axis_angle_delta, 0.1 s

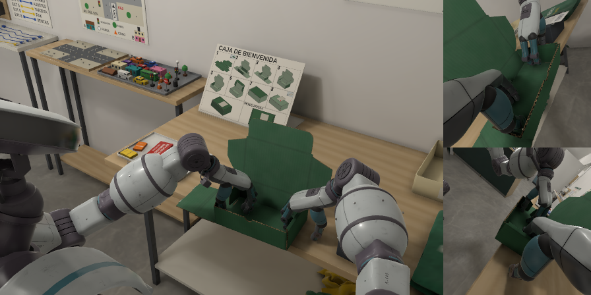R 811 -178 22, 6 2 -100, -11 99 2, 47, tips 21 24 153, 30 92 154, 6 91 153. L 775 29 23, 0 -1 -100, -84 55 -1, 42, tips 22 -28 153, 29 -89 154, 6 -91 154. Base. Camera -97 -578 898, 68 51 -52, 60 -80 -1

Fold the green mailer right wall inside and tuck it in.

right position: 0.3 -0.2 -1.5; rotation: -0.93 -0.25 -0.28 1.8; gripper: 5.0; thumb: 0.0 0.0 0.0; index: 0.0 1.6 0.1; middle: 0.0 -0.8 -0.3
left position: 0.2 0.3 -1.7; rotation: 0.61 -0.37 -0.70 0.5; gripper: 5.8; thumb: -0.7 1.3 0.1; index: 0.0 -0.4 0.0; middle: 0.1 -0.1 0.0
